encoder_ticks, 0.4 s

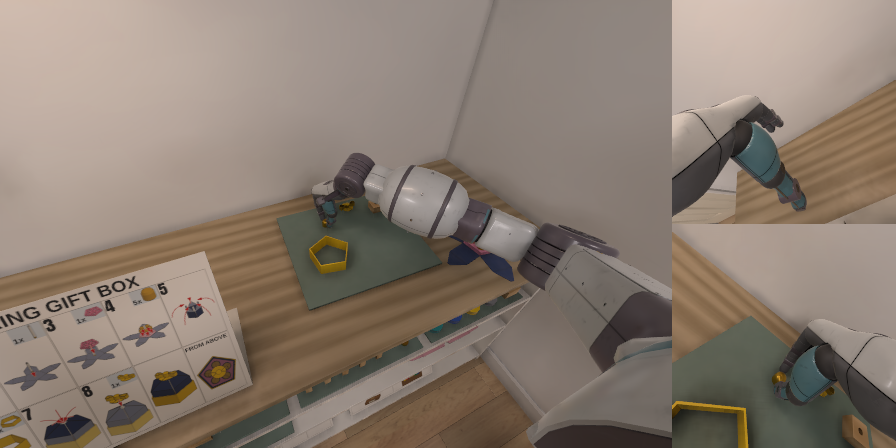R joints 64 47 -50 95 41 -62 32, 793 -270 856, 0 0 -100, 99 14 0, 8, tips 21 36 153, 24 76 155, 8 54 93. L joints 73 53 -23 110 56 -98 30, 713 370 1197, 0 0 -100, -100 0 0, 119, tips 22 14 152, 30 -130 154, 6 -130 154. Torso joints 494. Base. Head -24 44. Camera 182 -33 1464, 66 -29 -69, -41 -91 0
2774,2581,1482,3133,2519,1340,2412,8,21,36,153,24,76,155,8,54,93,2883,2656,1787,3304,2682,930,2392,119,22,14,152,30,-130,154,6,-130,154,494,0,0,2048,1775,2549

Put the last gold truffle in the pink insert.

2774,2581,1482,3133,2518,1341,2411,0,22,45,151,25,69,153,8,54,87,2883,2656,1787,3304,2682,929,2392,119,22,14,152,30,-130,154,6,-130,154,494,0,0,2048,1776,2548
